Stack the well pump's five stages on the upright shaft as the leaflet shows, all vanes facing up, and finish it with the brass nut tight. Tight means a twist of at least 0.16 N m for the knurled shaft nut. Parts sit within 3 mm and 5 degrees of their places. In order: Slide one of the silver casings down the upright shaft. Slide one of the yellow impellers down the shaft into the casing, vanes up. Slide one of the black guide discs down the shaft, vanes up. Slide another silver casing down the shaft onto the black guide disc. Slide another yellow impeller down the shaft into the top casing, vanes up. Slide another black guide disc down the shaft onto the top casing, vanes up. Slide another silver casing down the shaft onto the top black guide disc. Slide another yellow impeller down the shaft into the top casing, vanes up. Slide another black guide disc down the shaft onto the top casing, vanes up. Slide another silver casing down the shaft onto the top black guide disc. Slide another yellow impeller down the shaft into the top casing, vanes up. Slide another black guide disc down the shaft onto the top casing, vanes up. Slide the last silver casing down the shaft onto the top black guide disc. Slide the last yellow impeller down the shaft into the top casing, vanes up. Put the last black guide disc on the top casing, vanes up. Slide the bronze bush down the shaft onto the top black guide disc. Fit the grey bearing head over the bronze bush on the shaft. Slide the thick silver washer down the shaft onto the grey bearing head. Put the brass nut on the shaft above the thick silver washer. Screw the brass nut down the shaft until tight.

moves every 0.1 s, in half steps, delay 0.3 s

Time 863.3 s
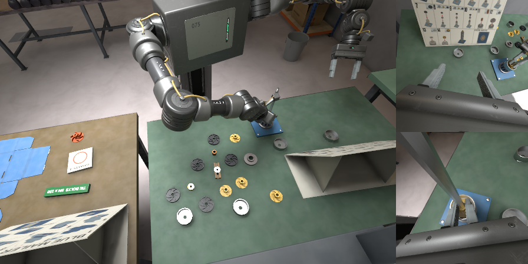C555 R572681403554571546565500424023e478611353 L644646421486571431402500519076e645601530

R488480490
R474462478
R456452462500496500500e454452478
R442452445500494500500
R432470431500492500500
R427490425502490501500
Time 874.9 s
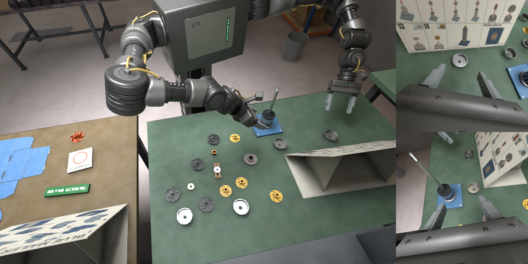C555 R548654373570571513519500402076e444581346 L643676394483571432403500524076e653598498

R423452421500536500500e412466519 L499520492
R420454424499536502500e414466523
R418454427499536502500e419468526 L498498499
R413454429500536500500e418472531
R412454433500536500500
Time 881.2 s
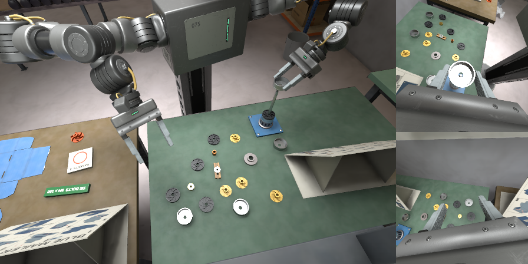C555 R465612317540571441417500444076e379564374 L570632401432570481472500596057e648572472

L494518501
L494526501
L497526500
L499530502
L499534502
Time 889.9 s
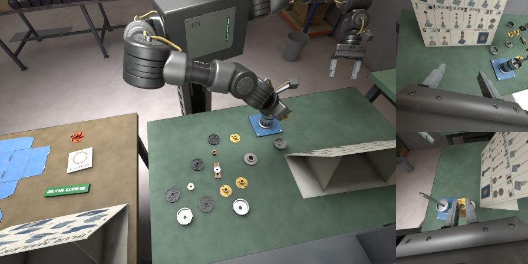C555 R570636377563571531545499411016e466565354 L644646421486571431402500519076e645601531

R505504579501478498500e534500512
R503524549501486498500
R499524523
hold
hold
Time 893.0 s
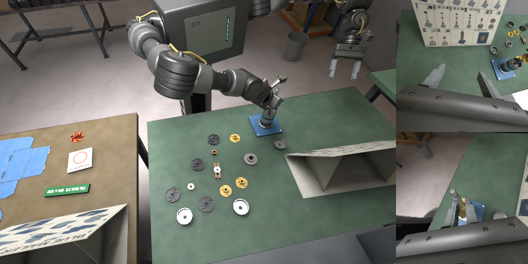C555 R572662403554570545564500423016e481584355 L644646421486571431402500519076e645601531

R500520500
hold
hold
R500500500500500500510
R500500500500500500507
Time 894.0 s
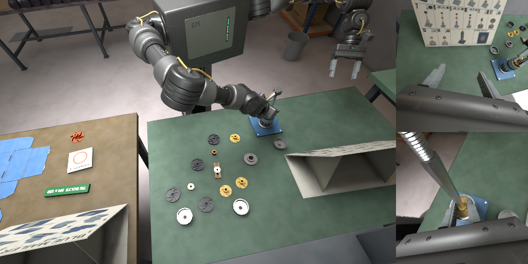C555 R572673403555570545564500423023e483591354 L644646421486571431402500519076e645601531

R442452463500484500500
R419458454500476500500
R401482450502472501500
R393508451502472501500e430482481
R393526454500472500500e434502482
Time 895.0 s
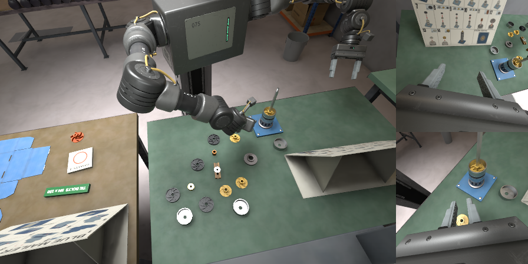C555 R536670385537571560586499448023e455583346 L644646421486571431402500519076e645601531

R395540458500474500500
R403546464502474501500e477516497
R431550480500478503500e495526496
R463550495499484502500
R487532503
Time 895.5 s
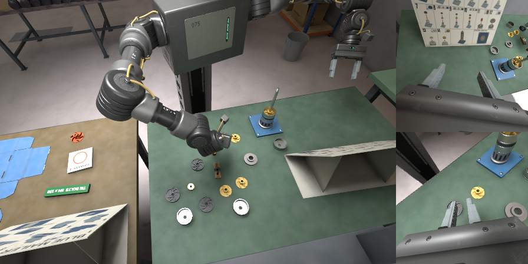C555 R510679374523570567595499468023e443587345 L644646421486571431402500519076e645601531

R496514502
R499502502
hold
hold
R502510510500500500540
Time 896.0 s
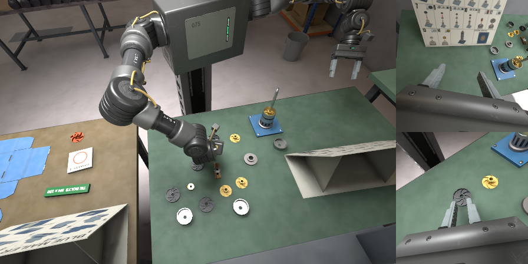C555 R505686374518571568597500475023e444591344 L645646421486571431402500519076e645601531

R505520519500500500540
R506526528502500501540
R505524525500500500533
R505522522
R504518517
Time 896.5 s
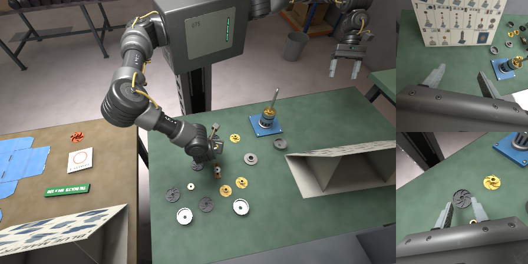C555 R506689377517571568597500475058e445594344 L644646421486571431402500519076e645601531

R504514514
R503512513
R503514515
R503514515
R503510513
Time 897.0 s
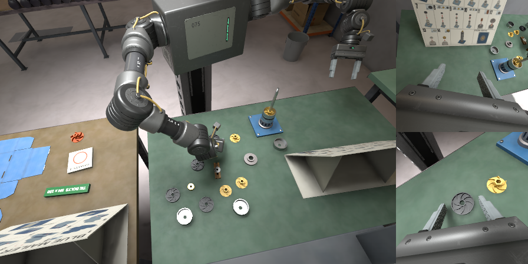C555 R507693381518571568597500475076e447598344 L644646421486571431402500519076e645601531

hold
hold
hold
R498500499500500500460
R498500499500500500460
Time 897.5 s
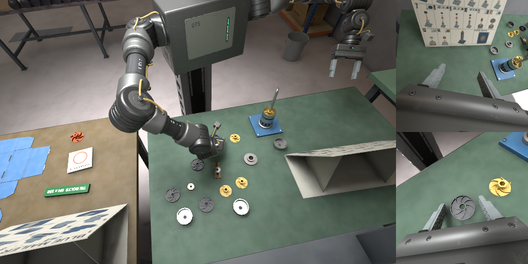C555 R507695384518571568597500475076e447600344 L644646421486571431402500519076e645601531

R500500500500500500460
R500500500500500500460
R500500500500500500460
R500500500500500500490
R500486500500502500490
R503462500500506500490
R512434502500512500500
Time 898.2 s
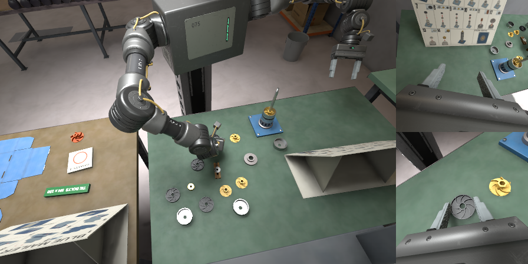C555 R507696383518571568597500475054e447600344 L644646421486571431402500519076e645601531

R526414509500520500500
R544406516500528500500
R560406518501530498500
R570414519503530500500e497466503
R576418521503530500500 Le498504499
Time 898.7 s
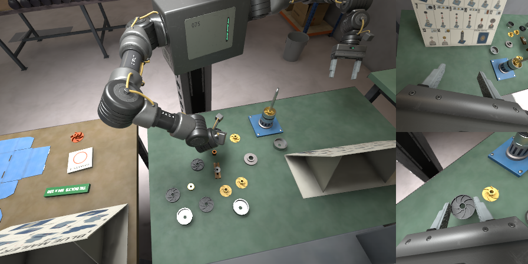C555 R512679385526571565593500462054e440591344 L644646421486571431402500519076e645601531

R581418525500530500500
R581420525498530499500
R579420523500528500500
R578424522501528498500
R578422522501528498500
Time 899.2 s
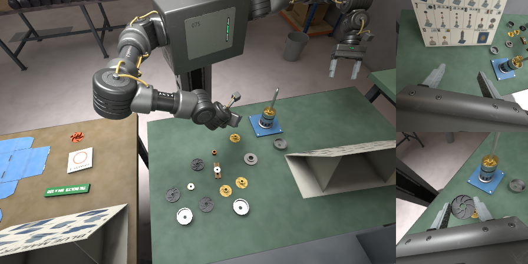C555 R531659390542571556580500440054e442583345 L644646421486571431402500519076e645602531

R578424522500526500500
R581422525500526500500e556446520
R583426524498526499500
R588438525500526497500
R591458525500526500500
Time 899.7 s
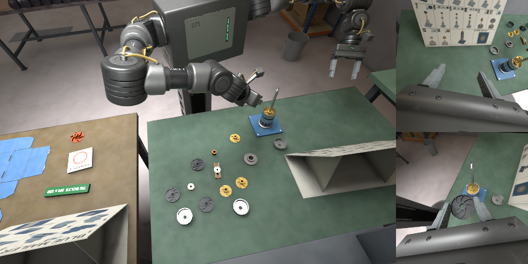C555 R551640396554571545564501423054e454573348 L644646421486571431402500519076e645601530

R579486523500522500500
R559514517498516499500
R531526510
hold
hold
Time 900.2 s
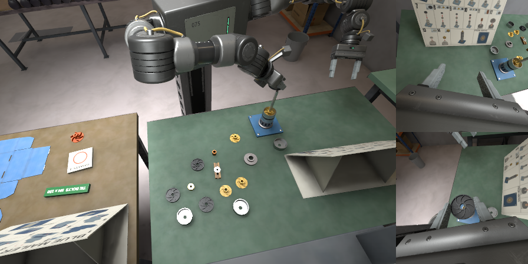C555 R571632402562571534548500412054e471567355 L645646421486571431402500519076e645601531

hold
hold
R503504503
R502510504
R500516503
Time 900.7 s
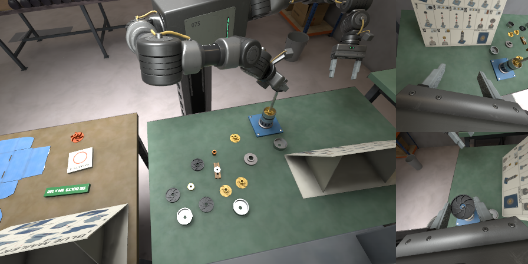C555 R572634402563571533547500412054e473569355 L644646421486571431402500519076e645601531

R499522502
R500528500e508516499
R500532500e507518498
R500538500e507526495
R500544500e505530494
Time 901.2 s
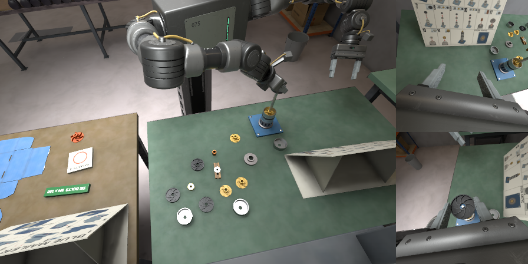C555 R572638403562571533547500412054e474572354 L644646421486571431402500519076e645601531

R498556499
R498568499
R499578502
R500582500500502500500
R499576502
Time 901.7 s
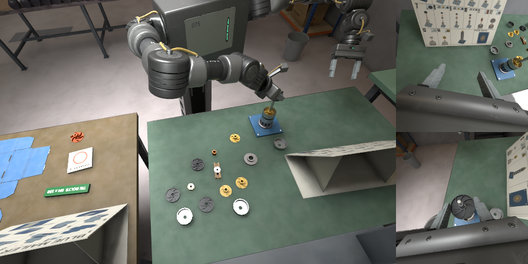C555 R572651403562571533547500412054e476581353 L644646421486571431402500519076e645602531

R497564500
R500548500
R500534500
R500516500
hold
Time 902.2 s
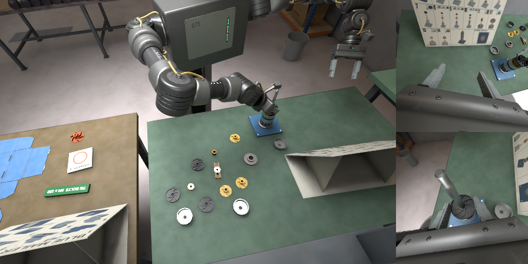C555 R572668403563571533546500411054e478595352 L644646421486571431402500519076e645602530

R498500499
hold
hold
R498500499500500500522
hold
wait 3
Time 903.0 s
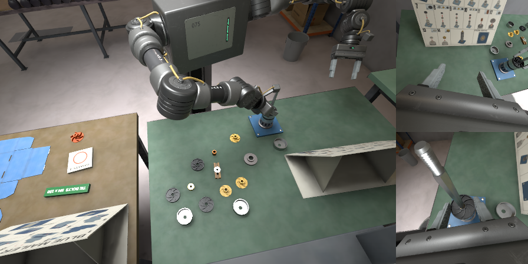C555 R572670403563571533546500411054e478596352 L644646421486571431402500519076e645602531

hold
R493488496500502500500
R479470488500508500500e476472491
R466456472500516500500e462460487
R458456460500528500500e449456484
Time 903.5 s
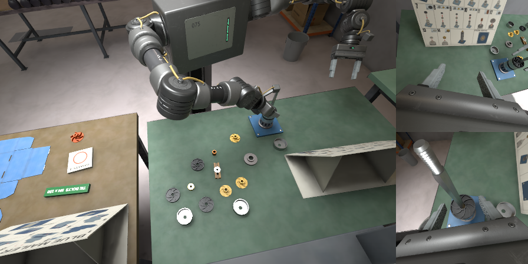C555 R572670403563571532546500411076e477596352 L645646421486571431402500519076e645602531

R455468445500536500500
R454484436500538500500
R456498425500538500500
R456508418500538500500
R456514412500540500500
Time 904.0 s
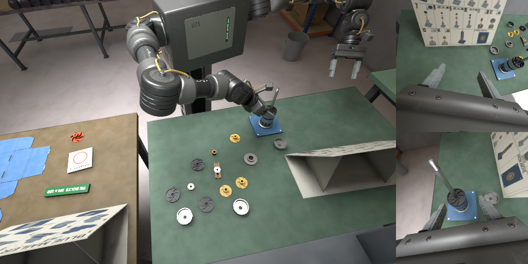C555 R562661392569571517524500403076e465588348 L644646421486571431402500519076e645602531

R456520409500540500500e451504491
R456522409500538500500e452506492
R457522408500538500500
R455524406500540500500
R455524406500540500500
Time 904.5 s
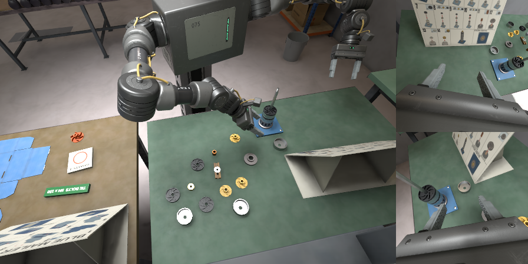C555 R551665370571570493491500400076e452589345 L644646421486571431402500519076e645601531

R455522406499538502500
R454522405499538502500
R452524404500540500500e473510498
R452526401500540500500e476510501
R450526397500540500500e480510499
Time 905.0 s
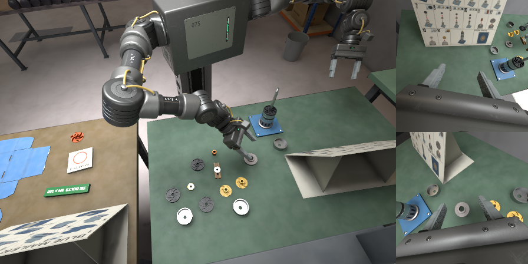C555 R540670347564571471458500409076e442593344 L644646421486571431402500519076e645601531

R450526397500538500500
R453530399499538502500
R457534408499540502500
R470536426498536499500
R485540449498528499500
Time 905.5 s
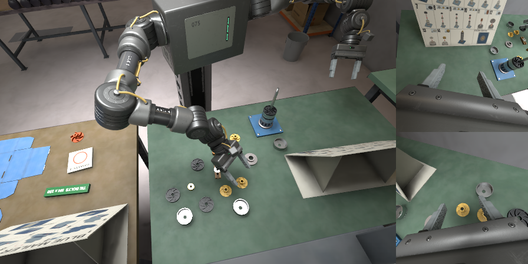C555 R528677321551571451431500428076e437596344 L644646421486571431402500519076e645601531

R496532473500518500500
R500518490
hold
hold
hold
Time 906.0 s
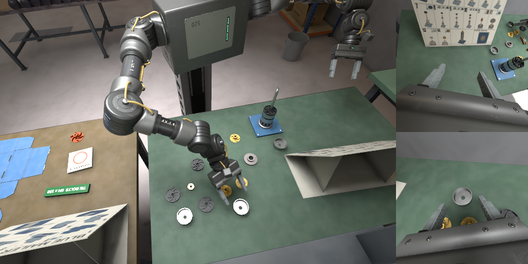C555 R524685310540571442417501444076e441603344 L645646421486571431402500519076e645601531

R507514488
R516528477
R521538471
R521536471
R515530476
R512522482
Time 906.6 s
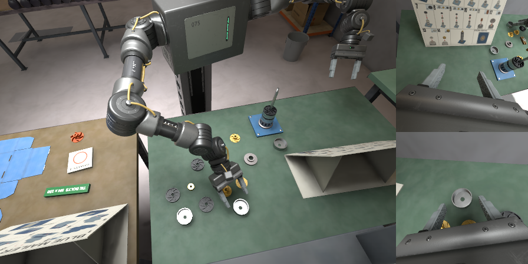C555 R526689307540571442417500444076e444606344 L644646421486571431402500519076e645601531

R506512489e514506501
Re510500500
hold
hold
hold
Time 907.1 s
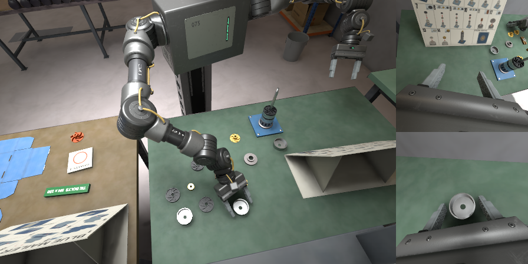C555 R529695302540571442417500444076e448609345 L644646421486571431402500519076e645602531

R500500500500500500460
R500500500500500500460
R500500500500500500460
R499500502500500500460
R497500500500500500460
R498500499500500500490
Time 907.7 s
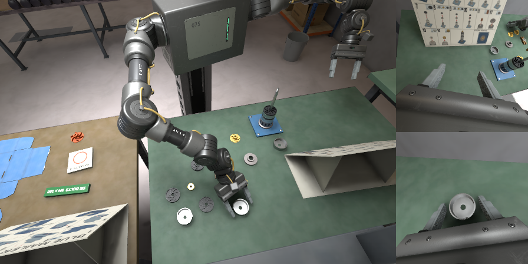C555 R529695302540571442417500444062e448609345 L644646421486571431402500519076e645602531

R502486501500498500490
R503460505500492500490
R509430520500484500500
R518412541500474500500
R528410564500468500500
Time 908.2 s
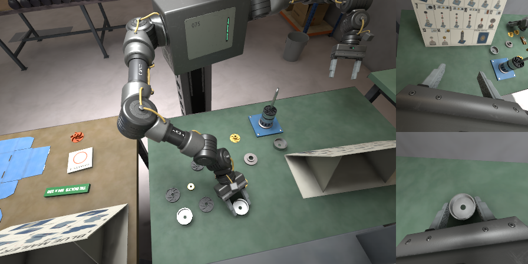C555 R529693302540571442418500443058e447607345 L644646421486571431402500519076e645602531

R535418580500466500500e488440498
R540426590500468500500e502442501
R543432595500470500500e513448503
R544436598500472500500e519450505
R542438600500472500500
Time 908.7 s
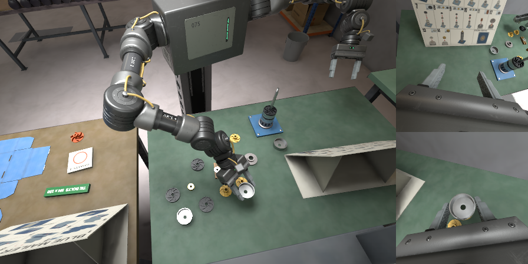C555 R535673316553571453433500426058e442592344 L644646421486571431402500519076e645601531

R542438600500472500500
R542440600500472500500
R542438600500472500500
R542438600500472500500
R544438598500472500500e543446520
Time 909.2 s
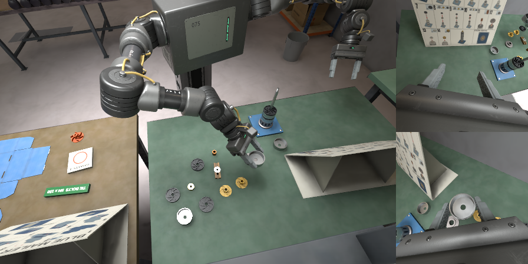C555 R546657340562571466453500412058e448581346 L644646421486571431402500519076e645601531

R541440598502474501500e543444523
R541440598502474501500e544444526
R541440598501476498500e545452527
R542442600501476498500e547452531
R543444602500474500500
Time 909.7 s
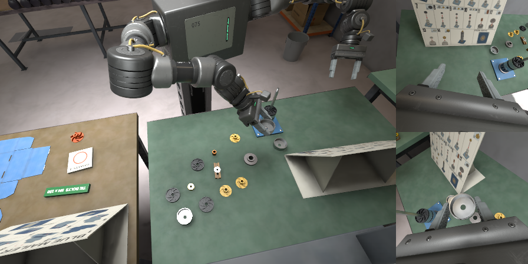C555 R556642365568571482475500403058e458568351 L644646421486571431402500519076e645601531

R544454604500474500500
R544470604500474500500
R537492590500478500500
R526516563500484500500
R515524535501490498500
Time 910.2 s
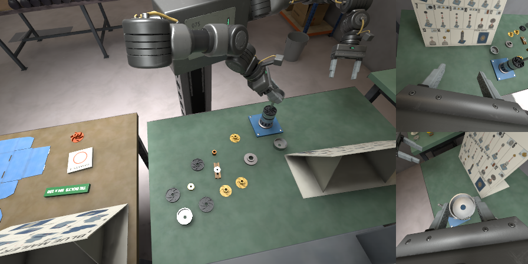C555 R567629390571571497496500400058e472558359 L644646421486571431402500519076e645602530

R504518514
hold
hold
hold
R503506503
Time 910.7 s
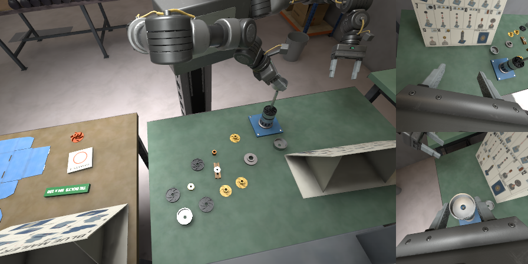C555 R572632402571571505506500400058e478561361 L645646421486571431402500519076e645602530

R506514502
R505522504
R502526501
R500528500e508516496
R498532499
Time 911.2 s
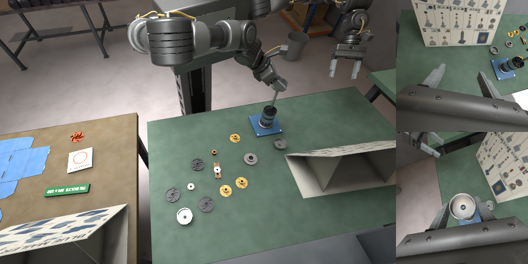C555 R573634402571571504506500400058e480563360 L644646421486571431402500519076e645602531

R499542502
R499554502
R500570500
R498584499
R498588499e510574488
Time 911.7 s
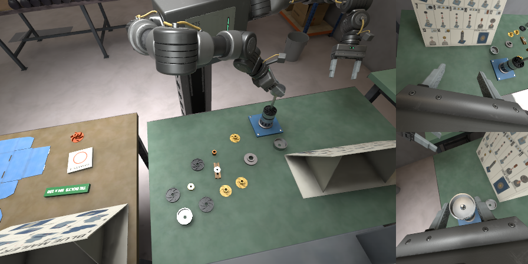C555 R573643402571571505506500400058e482570359 L644646421486571431402500519076e645601531

R497584500
R500564500
R499544502
R499522502
hold
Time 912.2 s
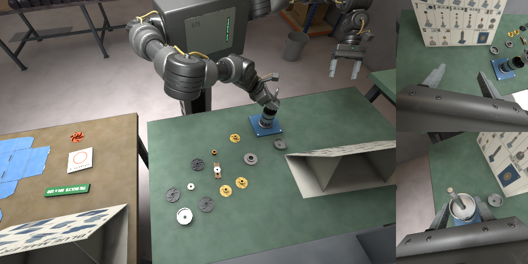C555 R573663402571571505506500400058e485588356 L645646421486571431402500519076e645602531

hold
R498500499500500500518
hold
hold
R500500500
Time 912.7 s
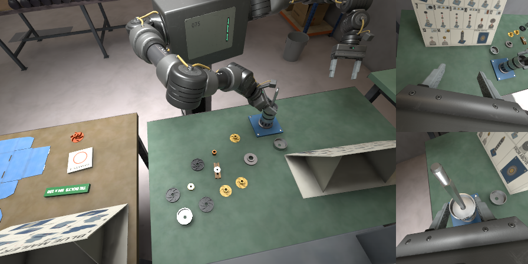C555 R573667402571571505506500400058e485591356 L644646421486571431402500519076e645602531

hold
hold
R497496500
R486480499500498500500
R471458494500494500500
R458434489500488500500
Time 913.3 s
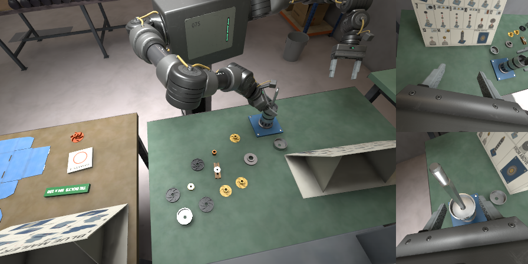C555 R572667402571571505506500400076e485590356 L644646421486571431402500519076e645602531

R452420479500482500500
R457416464500476500500e416436480
R467414449500472500500e410442483
R474416440500470500500e414448489
R480416437500470500500
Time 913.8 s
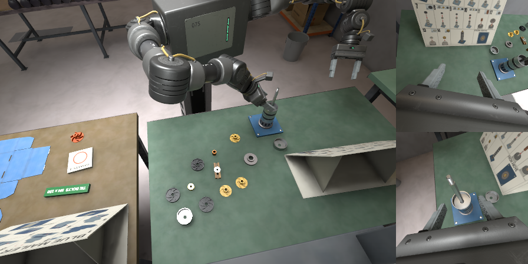C555 R563652398570571512518500402076e471578351 L644646421486571431402500519076e645601531

R481418435500470500500
R481418435500470500500
R480418437500472500500
R481424441502474501500
R485440452502476501500
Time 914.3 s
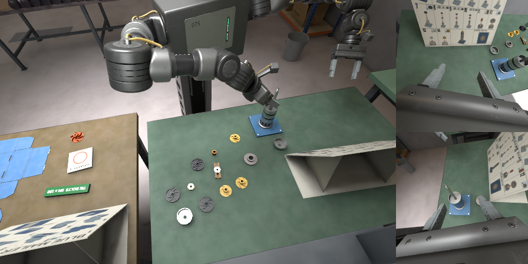C555 R558631383564571530542499409076e452567350 L644646421486571431402500519076e645601531

R489456466500480500500
R496478483500488500500
hold
hold
R500500500500500500500
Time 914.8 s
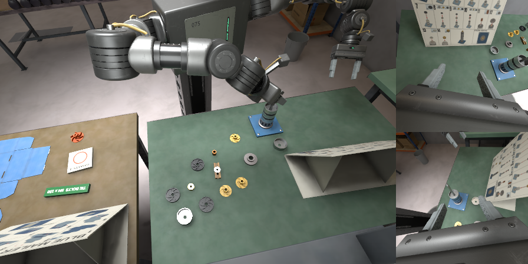C555 R554617372558571541558500419076e449561352 L644646421486571431402500519076e645601531

hold
R498500499
B496500496
B483500485
B468501472
L492492507 B459501464
R490492510 L492492507 B459501466
